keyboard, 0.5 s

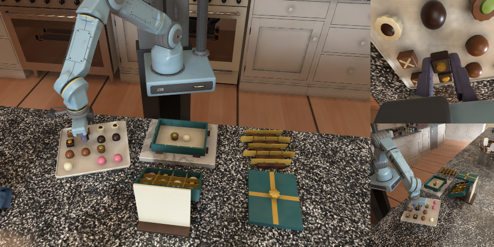R -346 722 793, 0 100 0, 21 0 -98, 23. Base. Camera 761, 0 65 76, 100 0 0

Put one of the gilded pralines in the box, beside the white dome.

> d92 r44 s2 e5 x6
